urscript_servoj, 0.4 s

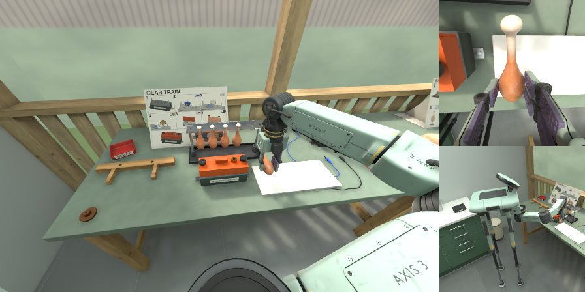R joints 60 111 -84 110 -70 94 25, 668 -39 889, -3 -9 -100, 43 -90 7, 40. Torso joints 580. Base. Head 18 40. Camera 237 26 1319, 73 23 -64, 30 -95 0
servoj([1.0551, 1.9369, -1.4624, 1.9224, -1.2251, 1.6329, 0.4426])
rq_move(171)
set_torso([0.580])
set_base([0.000, 0.000, 0.0000])
set_head([0.3073, 0.6982])

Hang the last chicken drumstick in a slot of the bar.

servoj([1.1606, 1.8664, -1.3481, 2.0366, -1.3531, 1.4438, 0.4776])
rq_move(192)
